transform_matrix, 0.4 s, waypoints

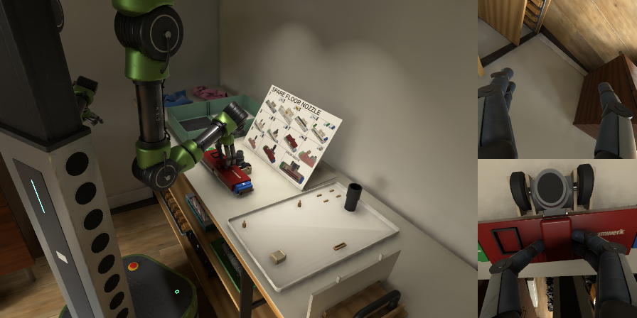R 412 -223 840, -1 -2 -100, -47 -88 2, 38, tips 0 -27 144, 12 28 146, -12 28 146. L 282 427 853, 33 35 -88, -94 6 -33, 126, tips 0 75 145, 12 -74 147, -12 -74 147. Base. Camera -496 -797 1529, 74 41 -53, 50 -86 2
right matrix: 0.883 -0.470 -0.012 0.412 -0.470 -0.883 -0.017 -0.223 -0.003 0.021 -1.000 0.840; gripper: 0.038; thumb: 0.000 -0.027 0.144; index: 0.012 0.028 0.146; middle: -0.012 0.028 0.146
left matrix: 0.061 -0.941 0.333 0.282 -0.936 0.062 0.345 0.427 -0.345 -0.333 -0.877 0.853; gripper: 0.126; thumb: 0.000 0.075 0.145; index: 0.012 -0.074 0.147; middle: -0.012 -0.074 0.147
base: 0.000 0.000 0.000

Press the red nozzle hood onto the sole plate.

right matrix: 0.887 -0.463 -0.003 0.412 -0.463 -0.886 -0.017 -0.223 0.005 0.017 -1.000 0.838; gripper: 0.039; thumb: 0.000 -0.029 0.144; index: 0.012 0.030 0.146; middle: -0.012 0.030 0.146
left matrix: 0.061 -0.941 0.334 0.281 -0.937 0.061 0.344 0.427 -0.344 -0.334 -0.877 0.853
